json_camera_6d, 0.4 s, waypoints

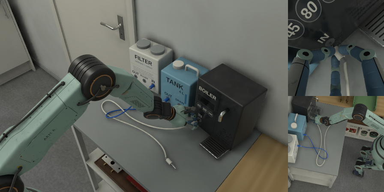R 219 112 1164, 74 27 62, -33 95 -2, 10, tips 0 -10 144, 12 7 145, -13 6 145. Camera 943, -4 -73 -68
{"arm": {"position": [0.219, 0.112, 1.164], "rotation": [0.588, 0.185, -0.788, -0.326, 0.945, -0.022], "gripper": 0.010, "thumb": [0.000, -0.010, 0.144], "index": [0.012, 0.007, 0.145], "middle": [-0.013, 0.006, 0.145]}}

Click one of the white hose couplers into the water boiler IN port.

{"arm": {"position": [0.228, 0.107, 1.168], "rotation": [0.585, 0.199, -0.787, -0.338, 0.941, -0.014], "gripper": 0.000, "thumb": [0.000, -0.008, 0.143], "index": [-0.011, -0.001, 0.131], "middle": [0.012, 0.001, 0.130]}}
